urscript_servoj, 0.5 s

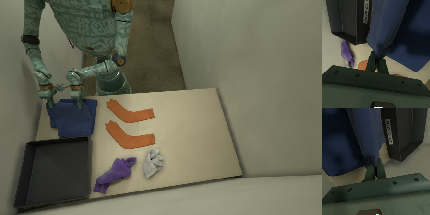R joints 27 26 -45 90 35 -70 -36, 534 -170 167, 60 10 -79, 78 13 61, 7. L joints 36 1 -62 76 23 -94 9, 508 6 169, 60 11 -79, -78 -14 -61, 8. Torso joints 515. Base. Camera 908 497 1186, -43 4 -90, -12 99 10
servoj([0.4782, 0.4579, -0.7811, 1.5738, 0.6151, -1.2269, -0.6256]) # right
rq_move(239) # right
servoj([0.6245, 0.0191, -1.0777, 1.3241, 0.4040, -1.6480, 0.1631]) # left
rq_move(237) # left
set_torso([0.515])
set_base([0.000, 0.000, 0.0000])

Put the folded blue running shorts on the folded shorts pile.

servoj([0.3942, 0.4827, -0.7930, 1.5984, 0.4837, -1.1181, -0.6017]) # right
rq_move(242) # right
servoj([0.5707, 0.0364, -1.1413, 1.3314, 0.2948, -1.5906, 0.2229]) # left
rq_move(245) # left
set_base([0.000, 0.000, 0.0001])
